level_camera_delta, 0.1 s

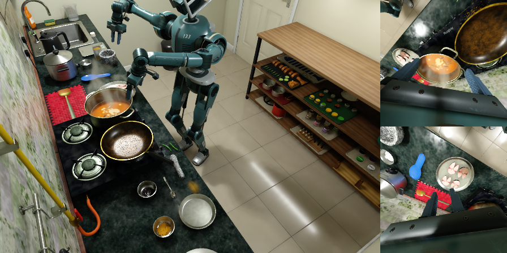R -476 786 1509, -24 96 -12, 91 19 -36, 30. L -273 775 987, -29 95 11, -33 1 -94, 110. Base. Camera 1992, 0 72 69, 100 0 0

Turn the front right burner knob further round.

R500500499 L500500499500500500500 B495490515
